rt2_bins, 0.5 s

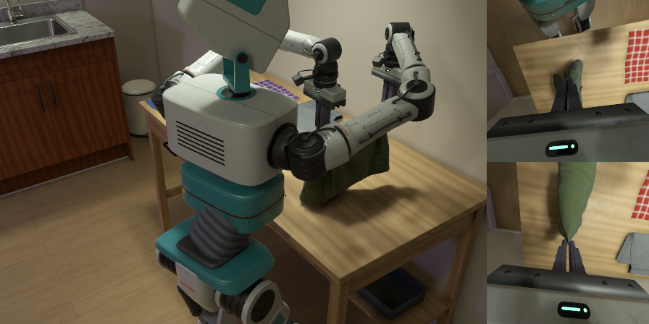R 558 -184 1069, 0 0 -100, 28 96 0, 7. L 307 -110 1070, 1 0 -100, 28 96 0, 4. Base. Camera -774 -798 1771, 62 58 -53, 67 -74 -2

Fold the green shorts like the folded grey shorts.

0 120 129 157 128 129 94 240 135 160 157 128 128 96 255 128 128 128
